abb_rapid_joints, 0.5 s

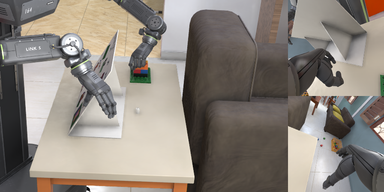R joints 54 58 -67 115 39 -69 59, 520 -227 242, 0 0 -100, 100 0 0, 81, tips 13 -10 103, 18 89 104, 3 90 105, -11 90 102, -24 88 86. L joints -2 65 -21 93 102 -74 -102, 331 358 105, 0 -2 -100, 21 98 -2, 16, tips 14 -20 90, 14 -59 92, 5 -36 62, -9 -34 56, -18 -33 50. Torso joints 671. Base. Camera 1197 -1279 923, -40 80 -45, 88 47 5
T_ROB_R: MoveAbsJ [54.0,58.2,-67.5,115.1,38.6,-68.7,59.4], vmax, fine, tool0;
T_ROB_R: g_MoveTo 80.6;
T_ROB_R: Set_thumb [12.5,-10.4,103.3];
T_ROB_R: Set_index [17.7,89.0,104.3];
T_ROB_R: Set_middle [3.3,89.6,105.3];
T_ROB_R: Set_ring [-10.5,89.9,102.2];
T_ROB_R: Set_little [-23.7,87.8,85.8];
T_ROB_L: MoveAbsJ [-2.0,65.1,-20.9,92.9,102.1,-74.3,-102.5], vmax, fine, tool0;
T_ROB_L: g_MoveTo 15.6;
T_ROB_L: Set_thumb [14.1,-19.6,90.3];
T_ROB_L: Set_index [14.4,-59.4,92.0];
T_ROB_L: Set_middle [5.2,-36.2,62.2];
T_ROB_L: Set_ring [-8.6,-33.6,55.6];
T_ROB_L: Set_little [-18.1,-33.3,49.8];
Set_torso [670.5];
Set_base [0.0,0.0,0.0];

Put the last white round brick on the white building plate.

T_ROB_R: MoveAbsJ [53.9,58.3,-67.5,115.2,38.5,-68.5,59.5], vmax, fine, tool0;
T_ROB_L: MoveAbsJ [41.0,44.2,-67.0,74.3,96.1,-83.1,-117.6], vmax, fine, tool0;
T_ROB_L: g_MoveTo 15.9;
T_ROB_L: Set_thumb [14.8,-19.3,90.6];
T_ROB_L: Set_index [14.4,-59.5,91.9];
T_ROB_L: Set_middle [5.2,-36.4,61.6];
T_ROB_L: Set_little [-18.0,-32.9,50.2];
Set_base [0.1,0.0,0.0];
